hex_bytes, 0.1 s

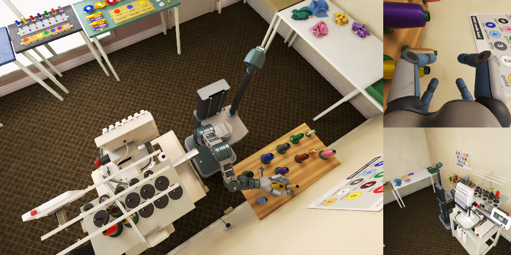R 578 1181 94, 100 4 -9, -4 -71 -71, 72, tips 0 -46 158, 45 0 157, 0 46 157, -45 0 157. Base. Camera 1338, 1 93 38, 100 -1 0

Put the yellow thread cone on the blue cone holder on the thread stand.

7A579980B8008008008C8800800800800800800800800800800800800800800800
